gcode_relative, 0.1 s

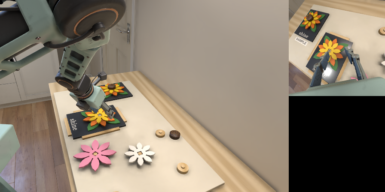R 278 427 90, 19 53 -82, 92 -39 -4, 62. Base. Camera 420 -256 574, 3 86 -50, 100 0 6

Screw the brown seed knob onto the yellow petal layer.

G91 G1 X22.5 Y-2.8 Z0.0 A-2.2 B1.9 C-4.4 S62.2
